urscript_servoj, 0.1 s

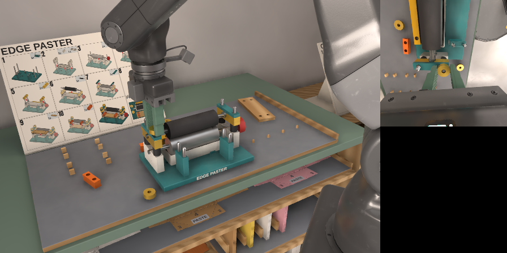R joints -2 35 93 0 52 119, 521 -49 963, 0 0 -100, -89 45 0, 26. Torso joints 486. Base. Camera 122 483 1319, 44 -76 -48, -87 -49 -4
servoj([-0.0368, 0.6086, 1.6252, -0.0053, 0.9069, 2.0799])
rq_move(196)
set_torso([0.486])
set_base([0.000, 0.000, 0.0000])

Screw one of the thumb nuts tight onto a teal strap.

servoj([-0.0375, 0.6092, 1.6234, -0.0044, 0.9109, 2.4814])
rq_move(255)
set_base([0.000, 0.000, 0.0001])
